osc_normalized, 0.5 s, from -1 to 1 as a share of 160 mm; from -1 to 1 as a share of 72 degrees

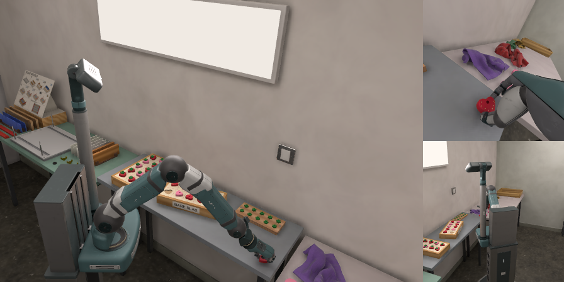R 694 1 27, 16 31 -94, 89 -46 0, 22, tips 16 21 124, 15 71 126, 7 45 64. Camera 366 -966 1081, 6 89 -46, 100 -4 6

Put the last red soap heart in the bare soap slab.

[-0.564, 0.546, 0.148, -0.010, 0.005, 0.138, 0.87, 0.000, 0.000, 0.000, 0.000, 0.000, 0.000, 0.000, 0.000, 0.000]
